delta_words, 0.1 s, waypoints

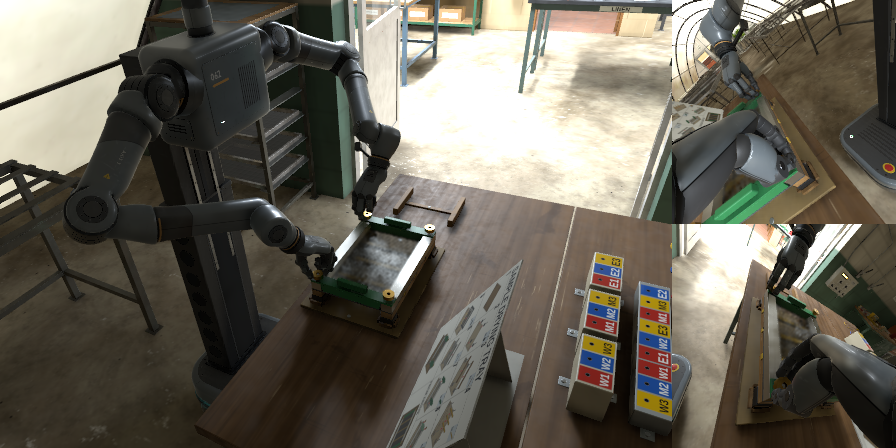R -101 791 942, 0 100 -1, 83 0 56, 17, tips 18 32 123, 25 64 124, 6 67 124, -13 41 58. L 32 792 1204, -1 100 1, 51 0 86, 0, tips 26 -45 119, 24 -57 123, 6 -66 125, -13 -41 64. Base. Camera 893, -4 57 82, 100 6 0

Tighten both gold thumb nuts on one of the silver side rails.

R right 5 down 1 near 2 cw 11 close 14t502530487i499488496m500484494r500500499 L right 12 down 2 near 2 cw 11 tipright 1t495485492i499511496m500516493r500500496 B500500500
